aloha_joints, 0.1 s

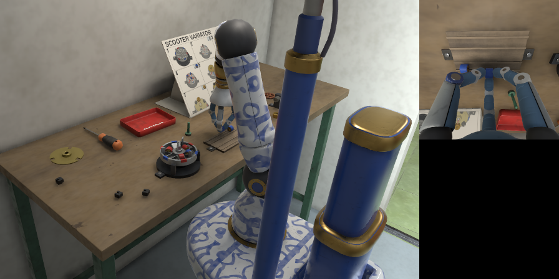R joints -15 18 -58 111 18 60 -111, 385 -225 47, 0 0 -100, 49 87 0, 12, tips 0 -15 146, 13 8 146, -11 6 145. Torso joints 413. Base. Camera -329 700 667, 55 -67 -50, -75 -66 6
[-0.254, 0.317, -1.013, 1.935, 0.310, 1.050, -1.945, 0.09, 0.000, -0.015, 0.146, 0.013, 0.008, 0.146, -0.011, 0.006, 0.145, 0.413, 0.000, 0.000, 0.000]

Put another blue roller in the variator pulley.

[-0.415, 0.221, -1.107, 1.880, 0.214, 1.164, -1.776, 0.00, 0.000, -0.010, 0.144, 0.007, 0.002, 0.143, -0.007, 0.005, 0.144, 0.413, 0.000, 0.000, 0.000]
